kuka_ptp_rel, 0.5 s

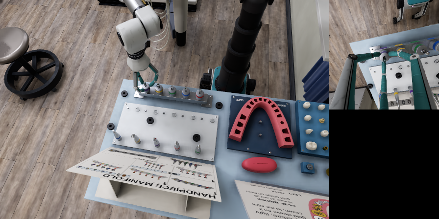R joints 18 71 -34 122 66 -87 -9, 423 -404 60, 0 0 -100, 64 76 1, 29, tips 0 -19 200, 19 11 200, -19 10 200. Torso joints 490. Base. Camera 905 -146 868, -42 -17 -89, -22 97 -8

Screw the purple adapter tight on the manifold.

PTP_REL {A1 0.05, A2 -0.29, A3 -0.05, A4 0.06, A5 -0.51, A6 -0.52, A7 1.30}
GRIP(10.7)
SET_thumb({thumb_x 0.0, thumb_y 18.3, thumb_z -7.4})
SET_index({index_x -24.5, index_y -14.1, index_z -10.2})
SET_middle({middle_x 24.6, middle_y -13.7, middle_z -11.1})
